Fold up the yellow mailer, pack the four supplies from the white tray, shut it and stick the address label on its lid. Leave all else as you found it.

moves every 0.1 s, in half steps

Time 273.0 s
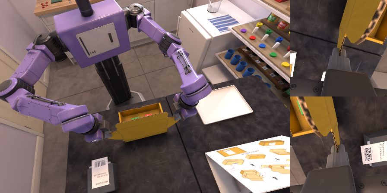C559 R450642289516599503519500402002e366599321 L526642307485599494467500594002e523608391

R498500511498524499500 L496500509498476499500e526504522
R499500521497548498500 L491500518498454499500e544506543
R498500529497566498500 L486500525496438499500e553510551
R501500532497572498500 L483502527497430501500e547510552
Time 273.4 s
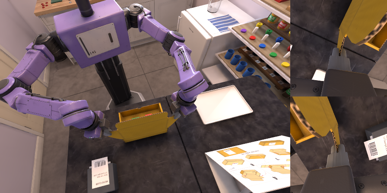C559 R450642292516599498497498400002e363597322 L525642310487599490448502585002e529609396

R505500532498572499500 L481502526497428501500e538510544
R508502532499572497500 L478502524497430501500
R510502533499574497500e503478502 L475502520496430502500
R511502531498574496500e511476502 L474502519496430502500
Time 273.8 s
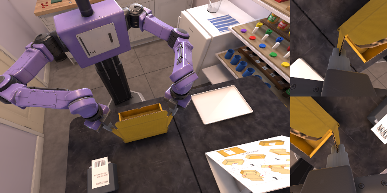C559 R451642297515598489455497411002e361593322 L521642314492598482417504556002e536611404

R515502529498572496500e518476502 L473502516498430503500
R519502526498572496500e525474502 L472502513498430503500
R521502523499572494500e529474502 L473502509497430505500
R522502521497570493500e531474504 L471502508495432504500
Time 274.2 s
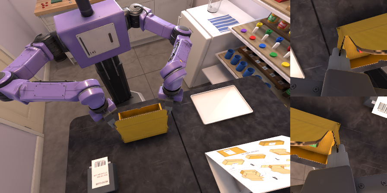C559 R454642302511598481421497439002e365589322 L517643316499598478402503517002e538609407

R519504522494560491500 L475506510491442503500
R514508523488548490500 L477508514484454502500
R510510525483538489500 L480510516480464501500
R507512526479532489500 L481514519477468499500e518520535
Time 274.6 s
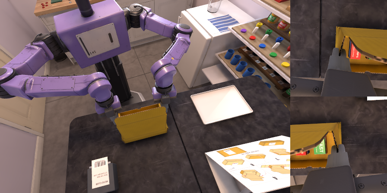C559 R457643305509595471406499467002e368585323 L513644318505595470401501486002e541609410

R502520530470522488500e508490503 L485522526467478495500
R496530536458512487500e500496500 L487532535458488492500
R491538539449504486500e507500500 L488540540448496488500
R489542543448500485500e519502500 L490544541447498487500
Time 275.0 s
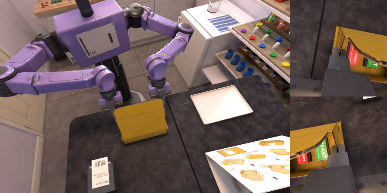C559 R457648311512585449403500476002e370584323 L510648323513585449403500476002e546616422

R489546538446500484500e539506502 L492550538447500487500
R491546532448500485500e556510503 L494550532449500486500
R494532520464500489500 L496536521464500489500
R498516511481500492500 L497520512483500494524
